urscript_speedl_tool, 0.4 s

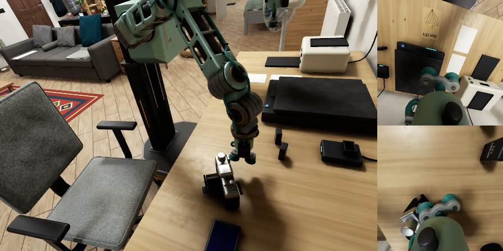R 94 485 425, 0 100 0, 98 0 -19, 40. L 301 237 888, 0 100 0, 39 0 92, 40. Camera 537, -9 61 79, 99 15 0

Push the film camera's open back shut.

speedl(in_tool([-0.023, -0.034, -0.160, -0.28, 0.08, -0.01]), a=5) # right
rq_move(0) # right
speedl(in_tool([0.000, 0.000, 0.000, 0.00, 0.00, 0.00]), a=5) # left
rq_move(0) # left
